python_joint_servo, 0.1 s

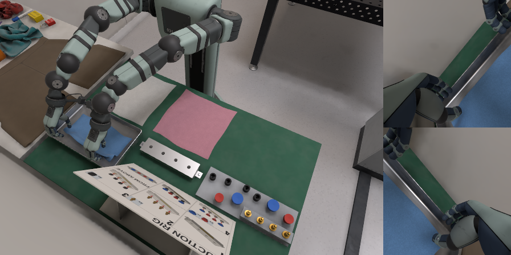R joints 106 1 39 34 38 -25 -35, 734 -140 56, -1 2 -100, 100 1 -1, 30, tips 13 18 105, 18 61 105, 3 62 105, -11 61 102. L joints 105 -17 8 28 18 -38 2, 732 36 59, 1 -1 -100, -100 -2 -1, 30, tips 12 -18 104, 18 -60 105, 3 -61 105, -10 -61 102. Torso joints 620. Base. Camera 868 515 802, -45 -27 -85, -51 86 -1
right.servo_j([1.856, 0.017, 0.674, 0.596, 0.671, -0.441, -0.608])
right.gripper.move(0.030)
right.move_thumb(0.013, 0.018, 0.105)
right.move_index(0.018, 0.061, 0.105)
right.move_middle(0.003, 0.062, 0.105)
right.move_ring(-0.011, 0.061, 0.102)
left.servo_j([1.840, -0.298, 0.146, 0.494, 0.323, -0.671, 0.037])
left.gripper.move(0.030)
left.move_thumb(0.012, -0.018, 0.104)
left.move_index(0.018, -0.060, 0.105)
left.move_middle(0.003, -0.061, 0.105)
left.move_ring(-0.010, -0.061, 0.102)
torso.move(0.620)
base.move(0.000, 0.000, 0.000)

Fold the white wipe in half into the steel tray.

right.servo_j([1.914, 0.067, 0.785, 0.682, 0.768, -0.376, -0.676])
right.move_middle(0.003, 0.061, 0.105)
left.servo_j([1.960, -0.280, 0.210, 0.656, 0.346, -0.622, 0.029])
